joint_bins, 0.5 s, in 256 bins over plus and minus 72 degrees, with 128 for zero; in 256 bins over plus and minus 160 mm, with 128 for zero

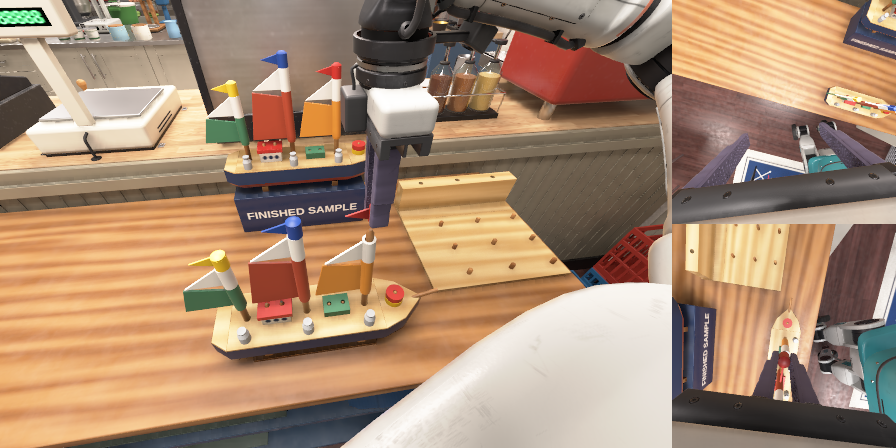R joints 120 57 -92 120 -64 103 -1, 348 -240 299, -1 -3 -100, -91 40 0, 20. L joints 151 30 -122 64 134 -116 29, 434 271 516, 0 0 -100, 0 -100 0, 128. Torso joints 363. Base. Head -32 44. Camera 140 -43 546, 61 -38 -69, -53 -85 0

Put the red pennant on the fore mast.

128 126 128 129 128 127 130 0 128 128 128 128 128 128 128 255 128 128 128 128 128 128
